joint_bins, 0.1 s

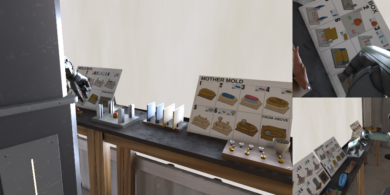R joints 47 7 97 -19 -62 0, 423 -457 113, -19 -27 -94, 64 -76 9, 27, tips 19 24 149, 20 88 150, 8 52 90, -13 48 80. Torso joints 822. Base. Camera -681 118 402, 69 -69 -23, -70 -71 1

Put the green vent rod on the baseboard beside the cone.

118 133 121 121 129 137 59 128 128 128 128 128 128 128 128 128 128 128 128 128 128 128 128
